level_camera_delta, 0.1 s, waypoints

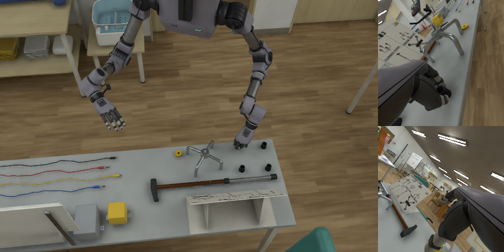R -316 1351 964, 36 82 -45, 51 -58 -64, 96, tips 15 -12 123, 26 105 124, 5 106 125, -16 106 122, -40 102 103. L 297 1638 1032, 0 100 0, 63 0 77, 16, tips 15 -30 124, 22 -61 126, 5 -61 125, -12 -43 56, -28 -40 51. Base. Camera 1669, 1 82 58, 100 -1 0

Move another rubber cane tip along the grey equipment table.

R499501500500500500500t500500500i500500500m500500500r500500500l500500500 L498506500500500500485t501484496i499508497m500508497r500501501l500501501 B500499500
